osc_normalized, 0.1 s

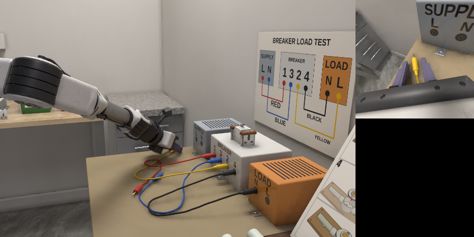R 876 -162 15, 79 19 -58, 23 -97 -1, 30. Camera 213 -1001 401, 61 75 -25, 78 -63 -1

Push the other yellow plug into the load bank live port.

[0.000, 0.000, 0.000, 0.000, 0.000, 0.000, 1.00]
